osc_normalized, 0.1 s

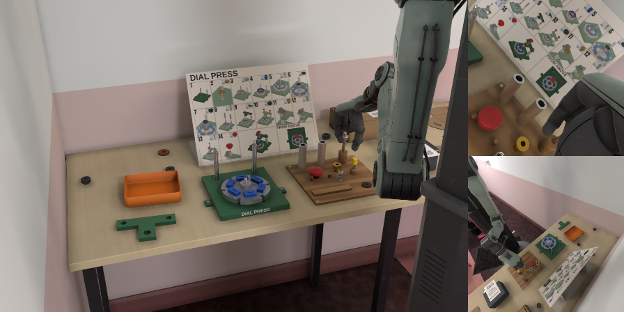R 478 -219 908, 0 -4 -100, 100 0 0, 23, tips 19 27 149, 19 86 150, 8 52 90, -13 48 79. Base. Camera -510 768 1588, 76 -46 -47, -52 -85 -1

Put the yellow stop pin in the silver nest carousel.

[-0.005, -0.067, -0.014, 0.009, -0.005, -0.069, 0.59, 0.000, 0.000, 0.000, 0.000, 0.000, 0.000, 0.000, 0.000, 0.000, 0.000, 0.000, 0.000, 0.000, 0.000, 0.000]
